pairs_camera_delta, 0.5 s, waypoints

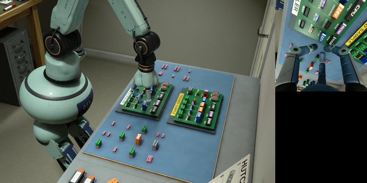R 31 39 1248, -1 82 57, 94 20 -28, 17, tips 0 -20 145, 11 10 144, -11 11 143. Base. Camera 1684, 1 -83 -56

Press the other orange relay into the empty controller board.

position x=-15 y=+60 z=-89 rotation rx=+0.0 ry=-0.1 rz=+0.2 grip=+13 thumb thumb_x=+0 thumb_y=-4 thumb_z=+1 index index_x=+8 index_y=+1 index_z=+3 middle middle_x=-10 middle_y=+1 middle_z=+3 | base forward=+0 left=+0 turn_left=+0.0
